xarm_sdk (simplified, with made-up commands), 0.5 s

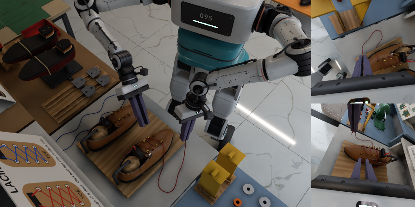R 505 -83 116, 45 55 -70, 90 -26 36, 15. L 488 83 110, 28 -5 -96, 82 -51 27, 4. Base. Camera 967 264 1071, -48 -30 -82, -47 88 -4
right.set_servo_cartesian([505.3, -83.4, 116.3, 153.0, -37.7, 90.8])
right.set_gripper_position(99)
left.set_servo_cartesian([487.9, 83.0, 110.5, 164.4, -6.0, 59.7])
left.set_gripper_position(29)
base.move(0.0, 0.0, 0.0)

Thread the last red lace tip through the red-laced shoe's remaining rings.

right.set_servo_cartesian([503.5, -74.8, 104.5, 152.5, -39.4, 91.9])
left.set_servo_cartesian([501.8, 53.4, 114.8, 158.2, -7.5, 76.4])
left.set_gripper_position(0)
